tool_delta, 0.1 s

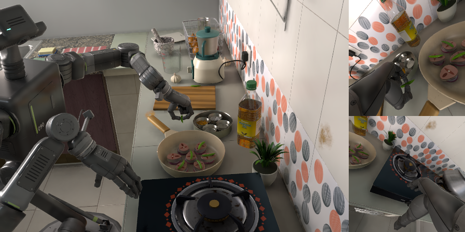R -198 646 669, 0 100 0, 98 0 -20, 96, tips 15 -12 123, 21 106 124, 4 106 125, -13 107 122, -28 104 102. L -20 758 1142, 0 100 0, -99 0 -12, 0, tips 17 -35 106, 19 -55 108, 7 -43 71, -10 -41 63, -21 -39 57. Base. Camera 1631, -4 54 84, 100 7 0

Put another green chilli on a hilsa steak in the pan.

R499500500 L555505503500500495501t500499500i500501499m500500500r500500500l500500501 B500500500
